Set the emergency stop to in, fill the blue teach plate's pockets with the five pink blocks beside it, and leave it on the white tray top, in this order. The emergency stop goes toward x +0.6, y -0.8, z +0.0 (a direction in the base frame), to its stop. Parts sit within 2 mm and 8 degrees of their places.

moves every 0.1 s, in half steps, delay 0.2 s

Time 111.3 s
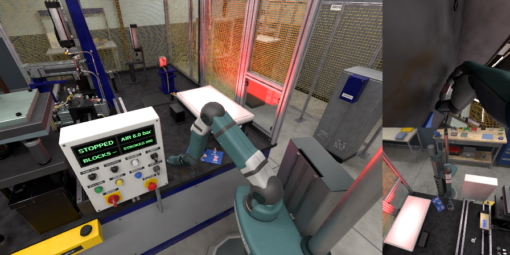C535 R471713469501557582400504498017t517524607i517567608m507543570e517594409

hold
hold
Ri500499500
Rt500499500i500501500
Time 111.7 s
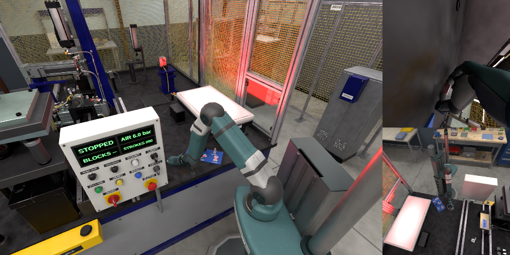C535 R471714469501558582400504498017t517524607i517567608m507543570e517595409

Rt500496501i500503500
Rt499494501i499506500
Rt499496500i499507500m500500502
Rm500500503
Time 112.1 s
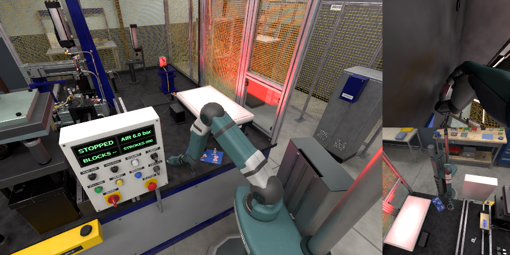C535 R471714469501558582400504498020t517521607i517569608m507543570e517595409

Ri500502500m500500504
hold
hold
R500496500496502501500
